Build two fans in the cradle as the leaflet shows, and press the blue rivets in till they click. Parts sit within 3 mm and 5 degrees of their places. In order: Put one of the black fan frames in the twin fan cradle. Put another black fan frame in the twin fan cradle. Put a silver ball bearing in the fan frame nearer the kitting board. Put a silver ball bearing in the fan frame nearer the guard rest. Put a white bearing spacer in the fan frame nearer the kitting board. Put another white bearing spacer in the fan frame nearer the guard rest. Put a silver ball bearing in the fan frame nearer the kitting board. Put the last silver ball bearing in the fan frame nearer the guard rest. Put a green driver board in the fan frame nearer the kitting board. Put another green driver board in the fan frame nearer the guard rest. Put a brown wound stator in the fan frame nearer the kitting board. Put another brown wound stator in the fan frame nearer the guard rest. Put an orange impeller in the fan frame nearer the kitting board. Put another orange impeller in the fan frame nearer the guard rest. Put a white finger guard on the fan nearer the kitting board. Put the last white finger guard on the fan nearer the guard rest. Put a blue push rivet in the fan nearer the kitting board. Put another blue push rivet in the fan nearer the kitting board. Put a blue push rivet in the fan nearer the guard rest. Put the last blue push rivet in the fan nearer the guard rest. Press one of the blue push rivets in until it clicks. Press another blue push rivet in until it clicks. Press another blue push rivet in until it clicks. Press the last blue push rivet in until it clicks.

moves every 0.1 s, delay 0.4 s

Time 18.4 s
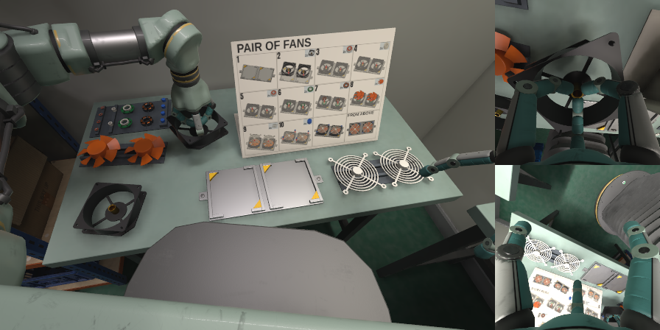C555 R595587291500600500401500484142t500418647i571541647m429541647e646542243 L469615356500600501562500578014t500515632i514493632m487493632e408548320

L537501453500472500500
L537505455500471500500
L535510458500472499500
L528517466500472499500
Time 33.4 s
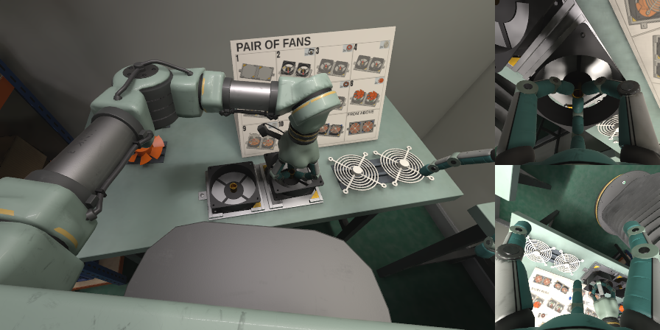C555 R595587291500600500401500484142t500418647i571541647m429541647e645541244 L529626329502600504503495600014t500516632i513493632m487493632e458564328

L497501497
L496499496
L496499495499500500500
L497500496499500501500
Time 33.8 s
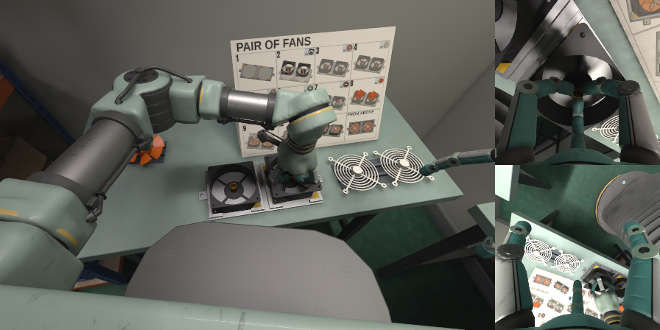C555 R595587291500600500401500484142t500418647i571541647m429541647e645541244 L529629329503600508504492600014t500516632i513493632m487493632e457566328

L498501497497500502500
L499503499496500503500
L500504500495500503500
L500504501496500503500
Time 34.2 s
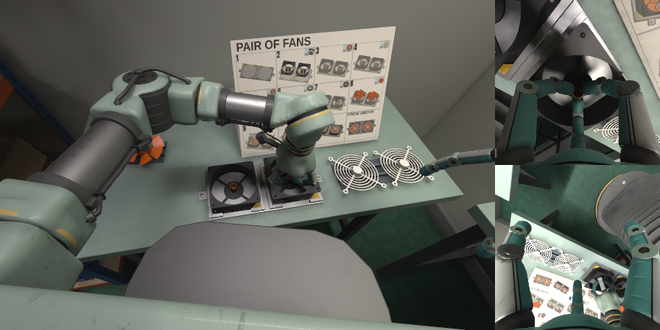C555 R595587291500600500401500484142t500418647i571541647m429541647e645541244 L529629328503600508505492600014t500516632i513493632m487494632e457566328

L500503501497500502500
hold
hold
hold
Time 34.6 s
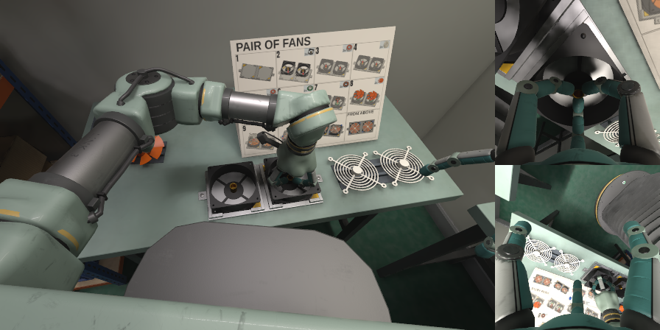C555 R595587291500600500401500484142t500418647i571541647m429541647e645541244 L529630328500600503505497600014t500516632i513493631m487494632e458566327

hold
Lt500499500i499501500m501500500
Lt500501500i499500500m500501500
Lt500502500i501499500m499499500
Lt500503500i502499500m498499500
hold
Lt500501500
Li501499500m499499500
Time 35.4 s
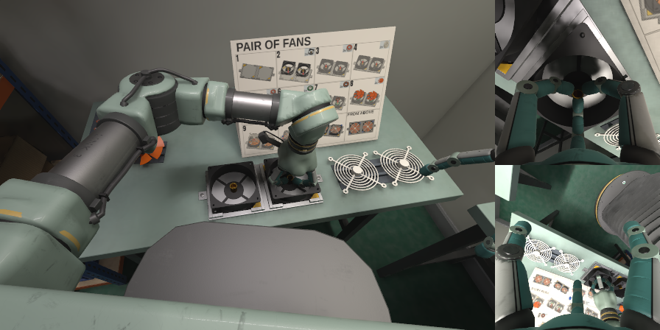C555 R595587291500600500401500484142t500418647i571541647m429541647e645541244 L529631328499600502505498600015t500517632i513493632m486493632e459567327

Li501499500
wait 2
L499493499
L499486499
L499475499
L499467499m499499500
L499459499m499499501
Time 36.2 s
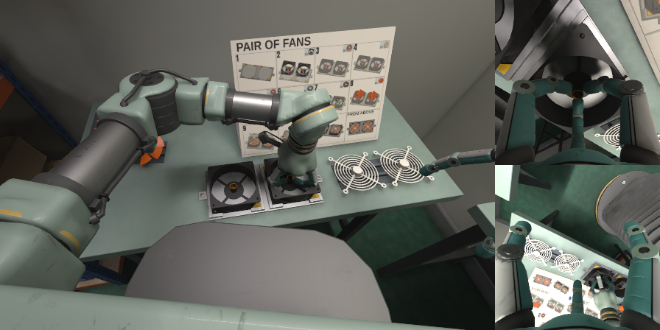C555 R595587291500600500401500484142t500418647i571541647m429541647e645541244 L529631328499600502505498600020t500519632i516491632m484492632e459566327

L499456499i501499501
L499458499
L499464499
L499476499
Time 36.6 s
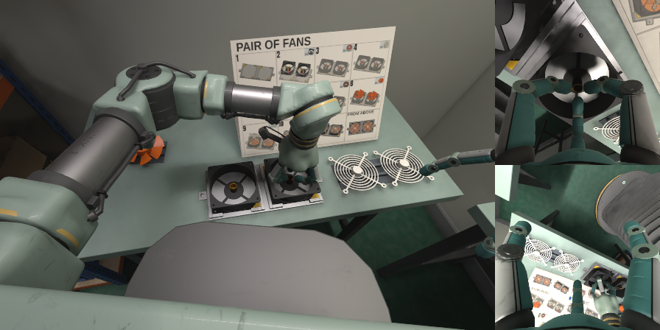C555 R595587291500600500401500484142t500418647i571541647m429541647e645541244 L529624328499600502505498600021t500519632i516491632m484491632e459561328

L499486499
hold
hold
hold
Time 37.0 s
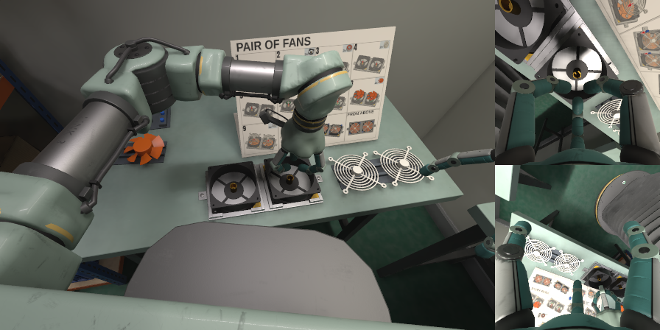C555 R595587291500600500401500484142t500418647i571541647m429541647e645541244 L529612328499600502505498600022t500519632i517490633m483491633e459553329

hold
B500501497
B498503488
B496506474
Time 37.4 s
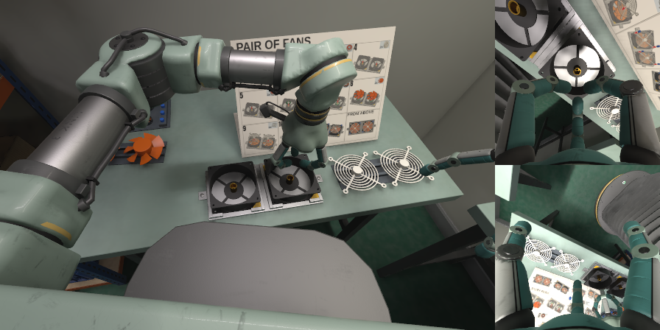C555 R595587291500600500401500484142t500418647i571541647m429541647e645541244 L529610328499600502505498600022t500519632i517490633m483491633e459552329

B494510459
B493514446
B491517436
B490519428
B489520421
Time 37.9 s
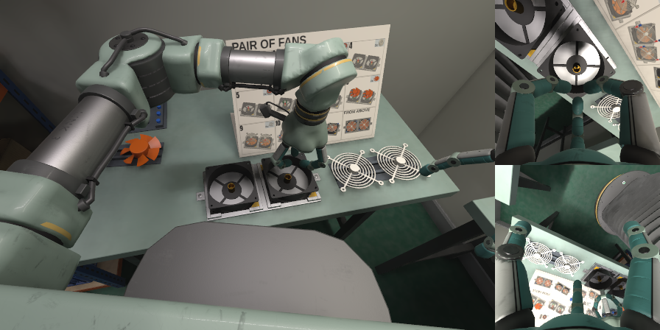C555 R595587290500600500401500484142t500418647i571541647m429541647e645541241 L529610328499600502505498600022t500519632i517490633m483491633e460552329

B489521418
B489521417
B490520420
B490519425
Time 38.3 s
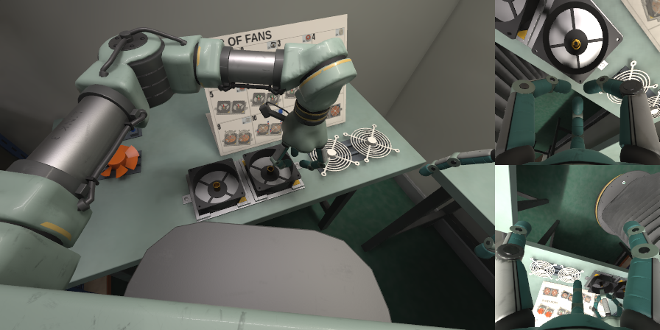C555 R595587291500600500401500484142t500418647i571541647m429541647e645541244 L529610328499600502505498600022t500519632i517490633m483491633e459552329

B491517433
B492515443
B494511455
B495508468
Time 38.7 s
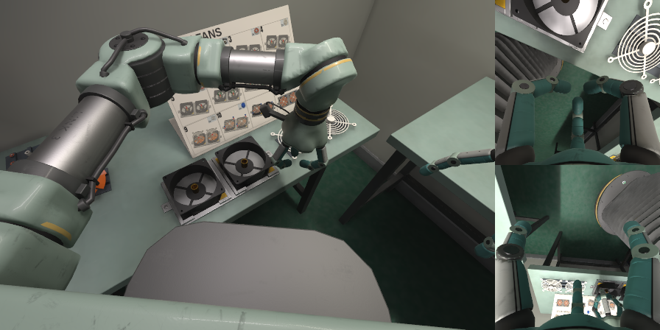C555 R595587291500600500401500484142t500418647i571541647m429541647e645541240 L529610328499600502505498600022t500519632i517490633m483491633e461552330

B498504483
hold
hold
hold
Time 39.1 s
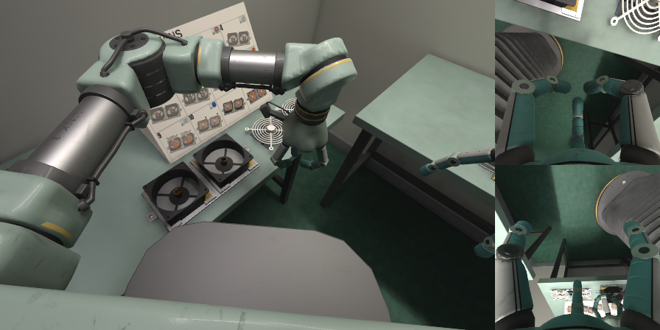C555 R595586291500600500401500484142t500418647i571541647m429541647e646542244 L529610328499600502505498600022t500519632i517490633m483491633e460552329

hold
hold
L490499497i499500500m501500500
L480500497500499500500
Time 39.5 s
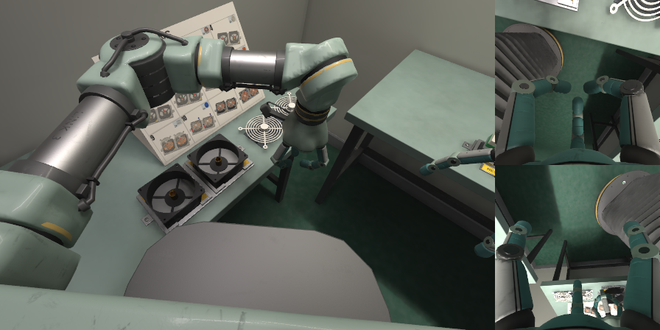C555 R595587291500600500401500484142t500418647i571541647m429541647e645541244 L529610328498600502505498600022t500519632i517490633m483491633e459552329

L463501495500498500500
L449501493
L437501491500497500500
L429501489500497500500
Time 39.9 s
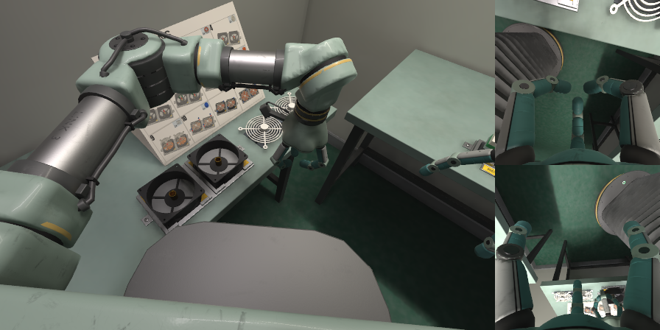C555 R595587291500600500401500484142t500418647i571541647m429541647e645541244 L528610328499600502505498600022t500519632i516490633m484491633e457552329

L425501489500497500500
L423501489500497500500
L423502489499497500500
L423502489499496500500
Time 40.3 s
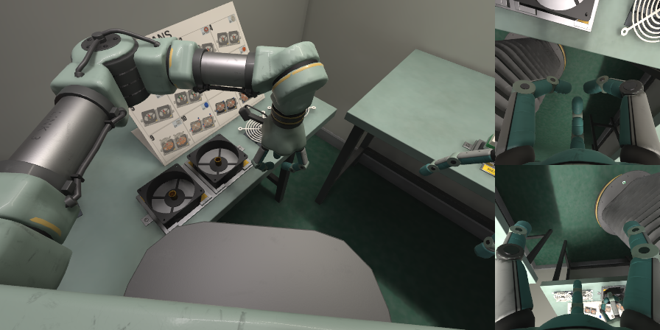C555 R595587291500600500401500484142t500418647i571541647m429541647e645541244 L511611326499600502502498600021t500519632i516490633m484491633e441553329

L423502488499496500500
L423502488500496500500
L423502488500497500500
L423502488500497500500
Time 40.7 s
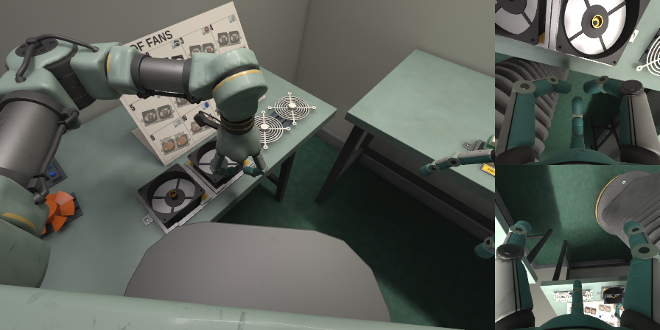C555 R595587291500600500401500484142t500418647i571541647m429541647e646542244 L491612323499600502499498600021t500519632i516490633m484491633e418554325

L423502489499497500500
L423502488499496500500
L423502488
L423502488500496501500
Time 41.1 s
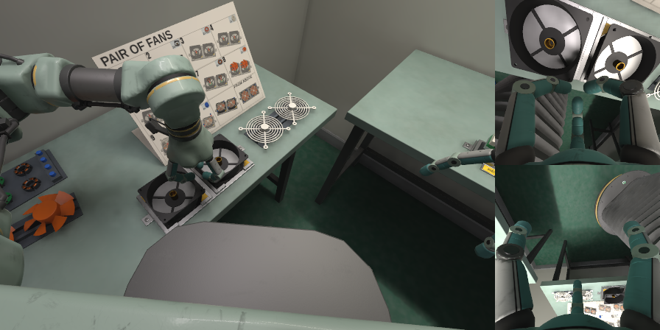C555 R595587291500600500401500484142t500418647i571541647m429541647e646542244 L465613320500600502495498600021t500519632i516490633m484491633e395553313

L423502489500497501500
L423502489500496501500
L423502489500496500500
L424502489
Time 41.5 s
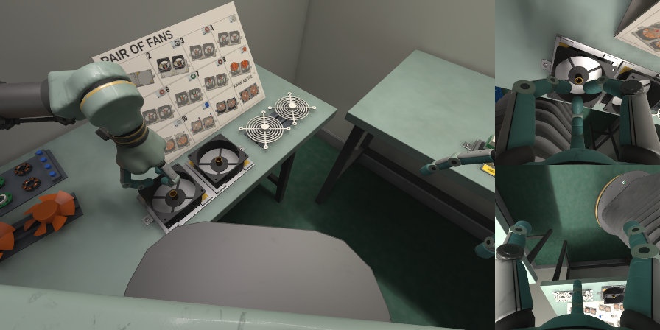C555 R595587291500600500401500484142t500418647i571541647m429541647e646542244 L445614317500600501492499600021t500519632i516490633m484491633e375552294

L423502488500497500500
L424502488500497500500
L423501489500496500500
L424501489500496500500
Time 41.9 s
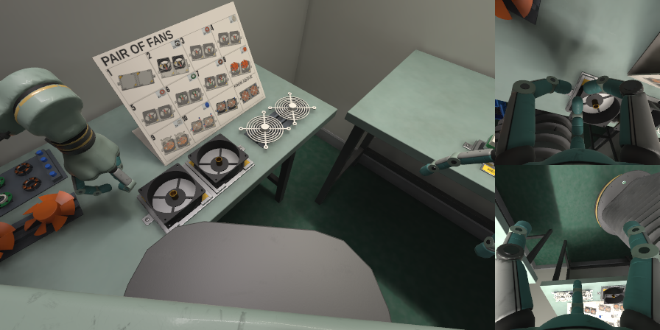C555 R596587291500600500401500484142t500418647i571541647m429541647e646542244 L422614314500600501488499599021t500519632i516490633m484491633e362551271

L424501489500496500500
L424502488500497501500
L423502489500497501500
L423502489500497501500e499499472
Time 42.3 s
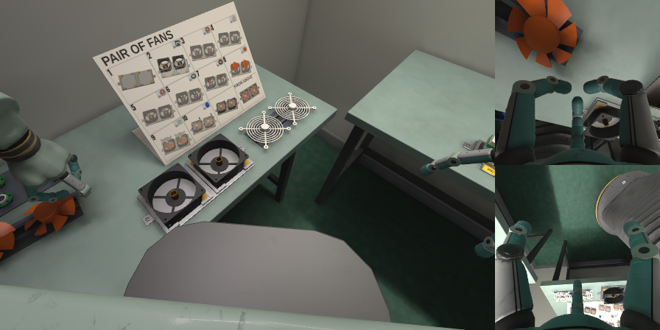C555 R596586291500600500401500484142t500418647i571541647m429541647e646542244 L398615311500600501484499599021t500519632i516490633m484491633e357550251

L423501488500496501500e499500477
L424501487500496500500e500501482
L425501484500496500500e500500486
L427502481500497500500e500499490
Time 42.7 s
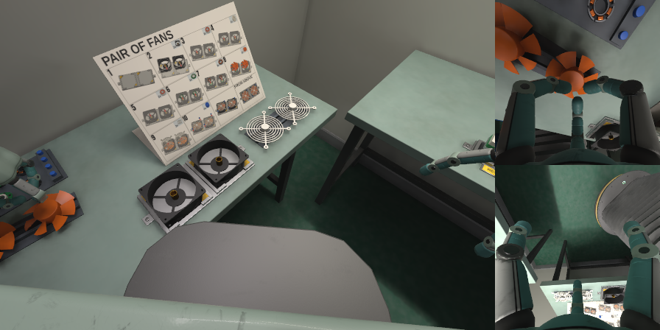C555 R596587291500600500401500484142t500418647i571541647m429541647e646542244 L375616308500600500481500598021t500519632i516490633m484491633e357549239

L436508478500497501500e500500490
L448515476500497501500
L466521481
L482523487500498501500
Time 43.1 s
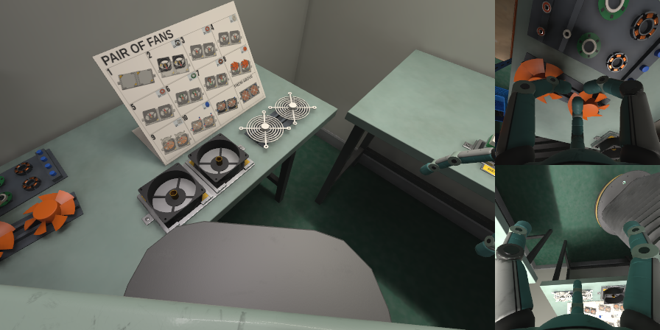C555 R596586291500600500401500484142t500418647i571541647m429541647e646542244 L349617303501600500476500597021t500519632i516490633m484491633e357549234

L493517493
hold
L500503499
hold
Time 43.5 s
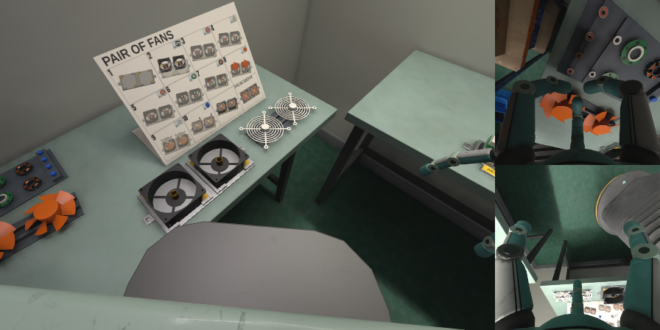C555 R596587291500600500401500484142t500418647i571541647m429541647e646542244 L337622298501600500474500597021t500519632i516490633m484491633e357549232

hold
hold
hold
hold
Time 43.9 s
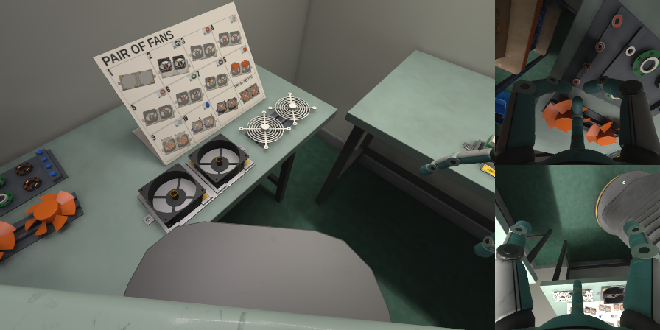C555 R596587291500600500401500484142t500418647i571541647m429541647e646542244 L335626297500600500473500596021t500519632i516490633m484491633e357550232

L502498499
L503497499
hold
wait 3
L499505499
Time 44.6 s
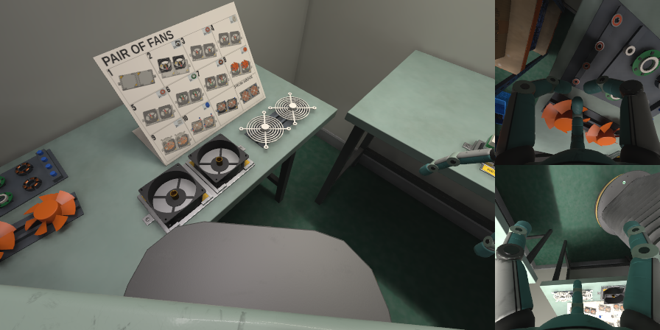C555 R596587291500600500401500484142t500418647i571541647m429541647e646542244 L336626297500600500473500596021t500519632i516490633m484491633e357549232

L499511498500499499500
L499516498
L499516498
L500514499
L500511499
hold
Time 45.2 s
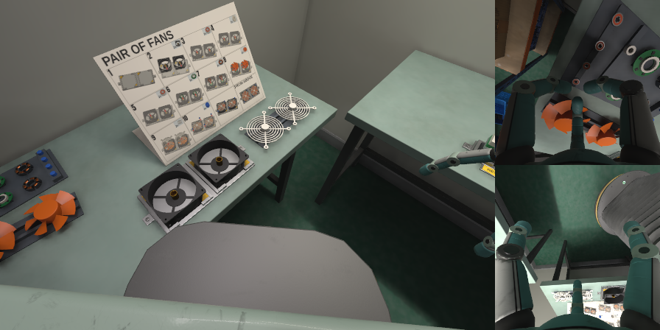C555 R596587291500600500401500484142t500418647i571541647m429541647e646542244 L335628297500600500473500596021t500519632i516490633m484491633e357550233

hold
hold
hold
Lt500496501i496503500m504502500
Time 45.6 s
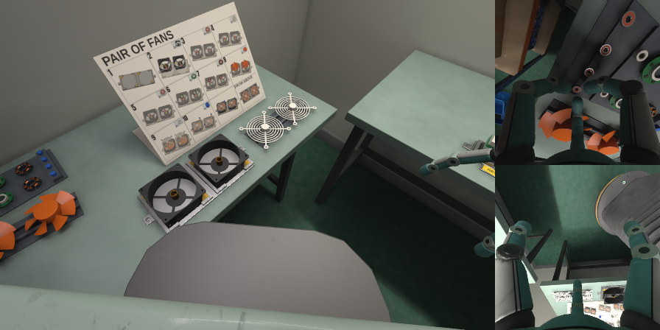C555 R596587291500600500401500484142t500418647i571541647m429541647e646542244 L335632297501600500472500596021t500519632i516490633m484491633e357550234

hold
Lt500496500i496503500m504503500
Lt500495500i495503500m504503500
Li495503500m504503500
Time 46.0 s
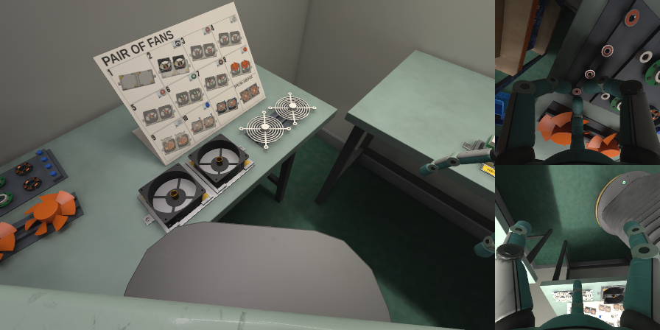C555 R596587291500600500401500484142t500418647i571541647m429541647e646542244 L335633297501600500472500596019t500518632i515491633m485491633e357550234

Lt500496500i495503500m505502500
Lt500499499i497501498m503501498
Lt500498497i495503495m505503495
hold
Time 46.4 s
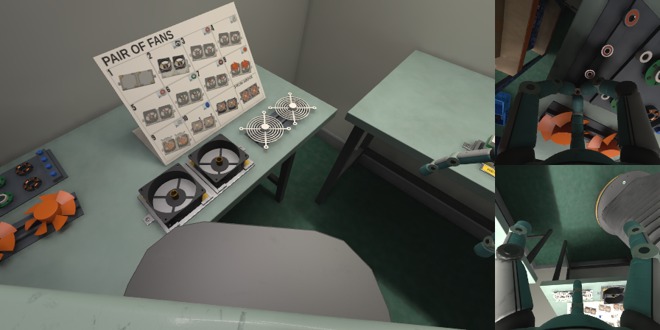C555 R596587291500600500401500484142t500418647i571541647m429541647e646542244 L335633297501600500472500596008t500512633i510494633m489494633e357550234

hold
Lt500496497
Lt500495497m505503497
Li495503496m505504496
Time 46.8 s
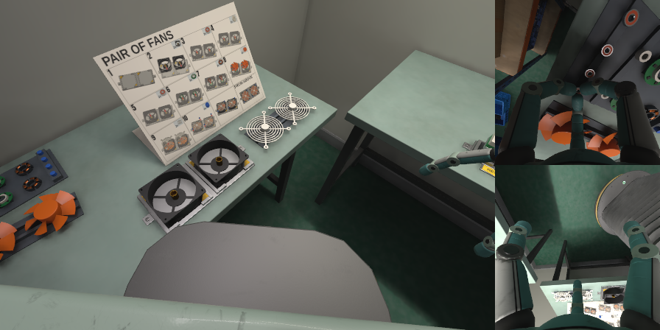C555 R596587291500600500401500484142t500418647i571541647m429541647e646542244 L335633297501600500472500596007t500513633i509495632m490494632e357550234

hold
Lt500494496i494504495m507505495
Lt500493496i493505495m508505494
hold
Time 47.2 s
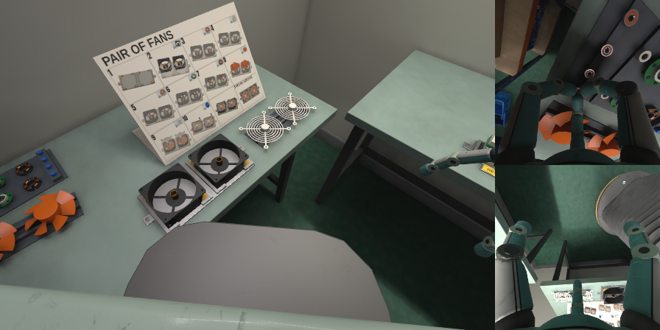C555 R596587291500600500401500484142t500418647i571541647m429541647e646542244 L335633297501600500472500596007t500513632i509495632m490495632e357550234

L500498499
L500497499
L500494499
L500487499
L501478500
L505466502
L511458508
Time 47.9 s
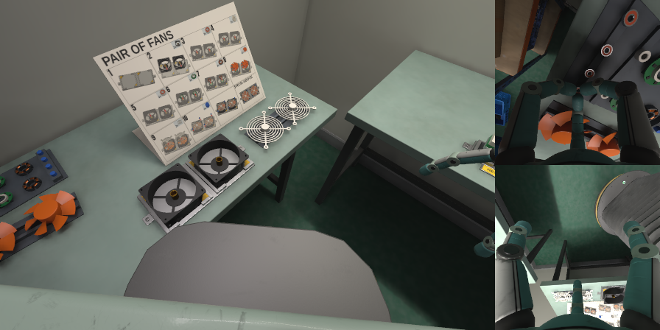C555 R596587291500600500401500484142t500418647i571541647m429541647e646542244 L335632297501600500472500596007t500512632i509495632m490495632e357550234

L524462520e499498506
L538471531e499502518
L550483539
L558491540
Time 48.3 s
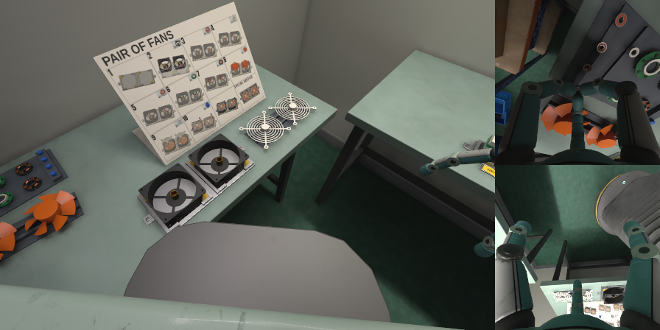C555 R596587291500600500401500484142t500418647i571541647m429541647e646542244 L336624297501600500472500596007t500512632i509495632m490495632e357549232

L564496535
L568498527
L571498519
L573498512
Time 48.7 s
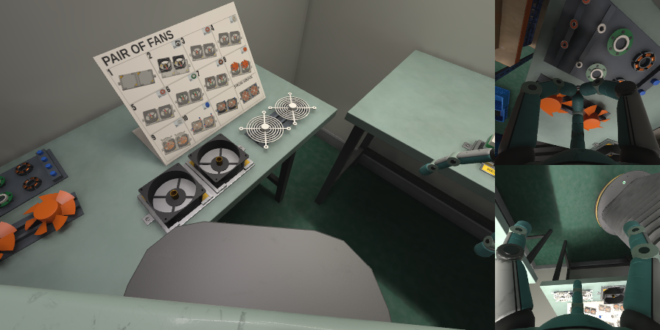C555 R596586291500600500401500484142t500418647i571541647m429541647e646542244 L349617308501600500472500596007t500512632i509495632m490495632e357549238

L574498507
L575499503
L575499501
L575499500
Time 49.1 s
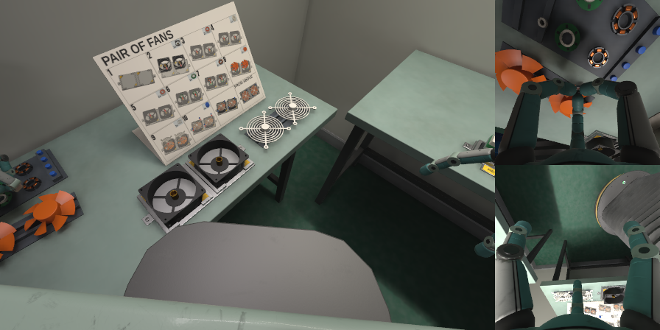C555 R596586291500600500401500484142t500418647i571541647m429541647e646542244 L369617315500600500472500596007t500512632i509495632m490495632e357550246

L574499500
L574499500e512503549
L574499500e517502554
L574498501
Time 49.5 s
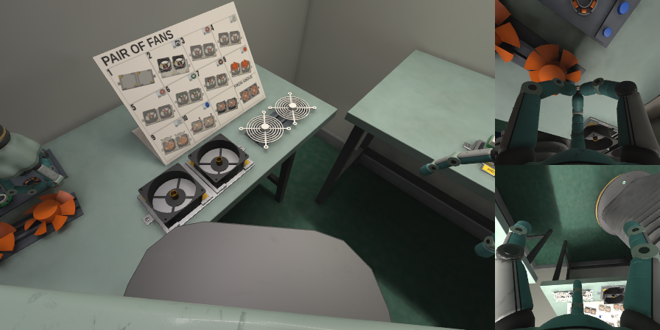C555 R596586291500600500401500484142t500418647i571541647m429541647e646542244 L392617317500600500472500596007t500512632i509495632m490495632e358551255

L574498501
L574499500
L575499500
R500499499 L573499500
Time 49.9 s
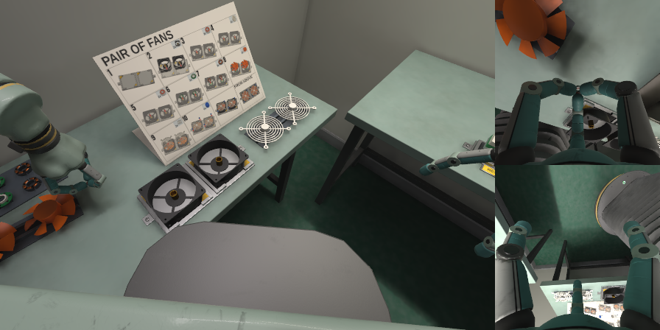C555 R596587291500600500401500484142t500418647i571541647m429541647e646542244 L414617317500600500473500596007t500512632i509495632m490495632e362552270

L569502500
L561505500
L547510499
L531513499
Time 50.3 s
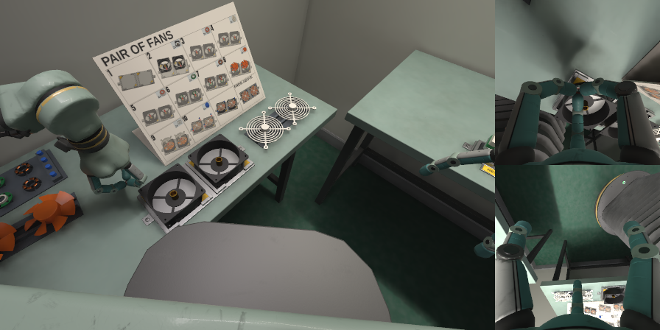C555 R595587291500600500401500484142t500418647i571541647m429541647e646542244 L437617318500600500473500596007t500512632i509495632m490495632e372554290

L516511499i493505494m507506495
hold
hold
L500500499
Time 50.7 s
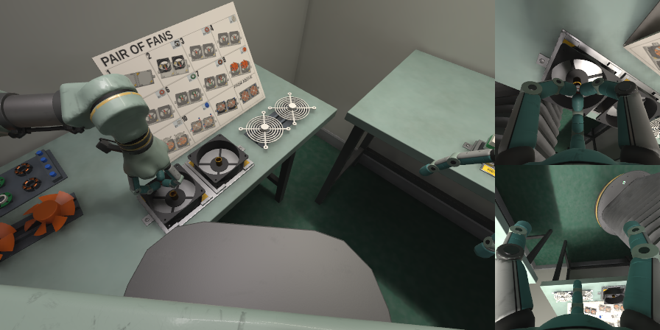C555 R595587291500600500401500484142t500418647i571541647m429541647e646542244 L453620318500600500472500596007t500512632i509495632m490495632e384558303

Lt500495497i495504496m504504496
hold
hold
hold
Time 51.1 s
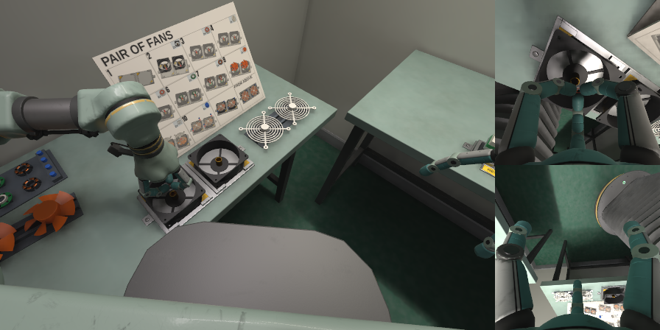C555 R595587291500600500401500484142t500418647i571541647m429541647e646542244 L455622318501600500472500596007t500513632i509495632m490495632e386560305

L498499499
hold
hold
hold
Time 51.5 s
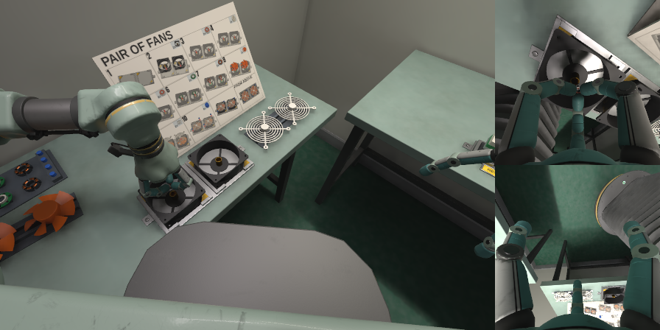C555 R595587291500600500401500484142t500418647i571541647m429541647e646542244 L455622318501600500472500596007t500513632i509495632m490495632e386560305

hold
L500505496
L500511494500500501500
L500515493
L500514495
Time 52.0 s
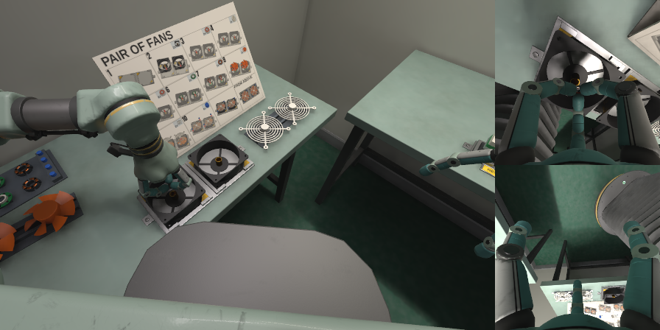C555 R595587291500600500401500484142t500418647i571541647m429541647e646542244 L455622318501600500472500596007t500513632i510495632m490496632e385560304

L500511497
L500508499
L499506499
L499504499t500495496m506503497
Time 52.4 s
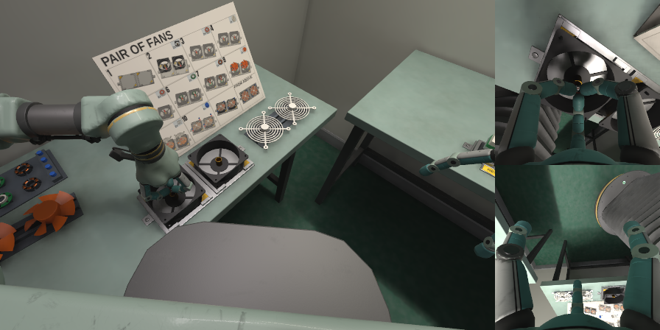C555 R595587291500600500401500484142t500418647i571541647m429541647e646542244 L455626316500600500472500596007t500513632i510495632m490496632e386562304

L499502499t500494496
Li495505496m506503496
hold
Li494504495m507503495
